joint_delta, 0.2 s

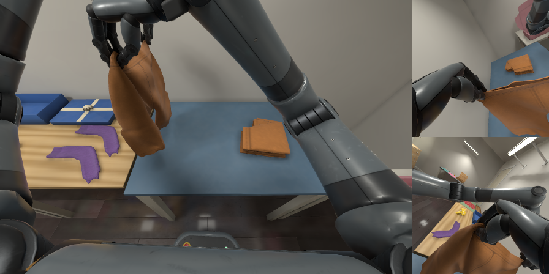R joints 78 22 -31 109 82 -70 9, 429 198 1181, 3 43 -90, 5 90 43, 0, tips 17 44 121, 24 56 125, 6 54 124, -13 49 121. L joints 78 63 -31 76 113 -87 -27, 633 212 1168, 5 -21 -98, -41 89 -21, 0, tips 15 -42 124, 24 -54 125, 6 -54 126, -13 -48 121. Torso joints 550. Base. Head 2 50. Camera 128 3 1301, 64 2 -77, 3 -100 0

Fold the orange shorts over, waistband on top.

R501493489501495504502500t504524487i498481491m500490495r500500500 L507498500493492491473500t507461480i498523489m500514492r500500500 B500500500
